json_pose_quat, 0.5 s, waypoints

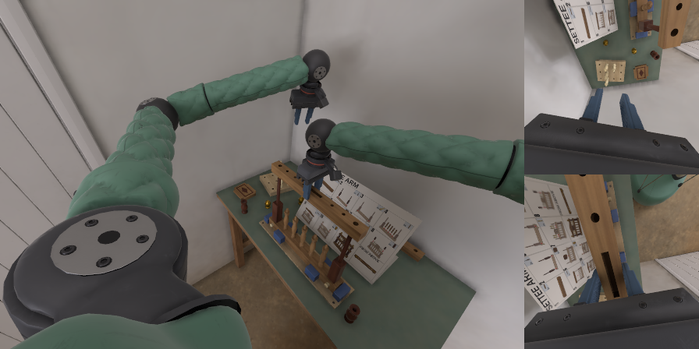R 588 352 349, 1 0 -100, -99 12 -1, 36. L 752 548 484, 14 23 -96, -85 53 0, 32. Base. Camera 123 74 832, 52 59 -62, 74 -67 0
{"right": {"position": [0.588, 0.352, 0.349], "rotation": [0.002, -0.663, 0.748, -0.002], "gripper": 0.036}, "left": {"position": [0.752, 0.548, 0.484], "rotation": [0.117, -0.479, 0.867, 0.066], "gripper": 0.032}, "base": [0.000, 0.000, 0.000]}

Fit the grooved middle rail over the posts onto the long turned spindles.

{"right": {"position": [0.589, 0.352, 0.250], "gripper": 0.000}, "left": {"position": [0.753, 0.548, 0.484]}}
